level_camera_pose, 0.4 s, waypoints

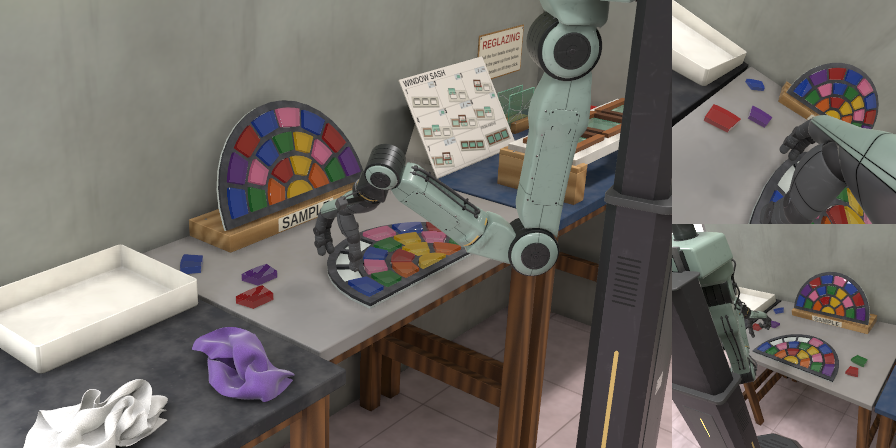R 13 832 1819, 1 100 1, -58 -1 81, 81, tips 20 6 149, 31 106 150, 9 106 150, -13 48 79. Base. Camera 927, 0 39 92, 100 -1 0
R503708705501600501442499581081t500500500i500500500m500500500r500500500 B500500500

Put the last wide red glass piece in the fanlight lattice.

R466711698500600501429499571081r500500501
